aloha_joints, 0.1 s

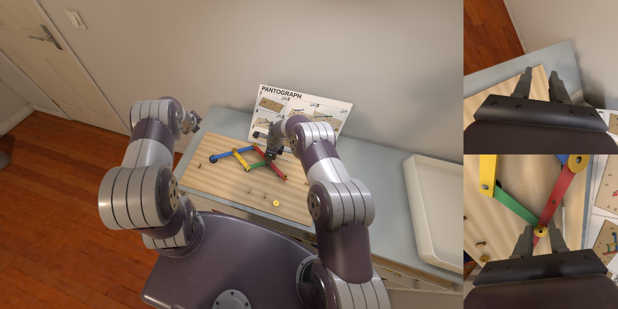R joints -23 61 21 59 -1 39 115, 522 8 57, 0 -1 -100, 100 -3 0, 33. L joints 24 0 81 61 -31 -1 -109, 512 388 176, 56 24 -79, 77 -50 40, 36. Torso joints 758. Base. Head 19 57. Camera 9 25 840, 51 18 -84, 33 -95 0
[0.416, 0.008, 1.419, 1.062, -0.548, -0.010, -1.899, 0.38, -0.404, 1.059, 0.364, 1.028, -0.009, 0.688, 2.009, 0.36, 0.758, 0.000, 0.000, 0.000, 0.332, 0.996]

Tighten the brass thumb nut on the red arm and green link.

[0.416, 0.008, 1.419, 1.062, -0.548, -0.010, -1.899, 0.38, -0.401, 1.060, 0.363, 1.026, 0.005, 0.689, 1.498, 0.36, 0.758, 0.000, 0.000, 0.000, 0.333, 0.996]
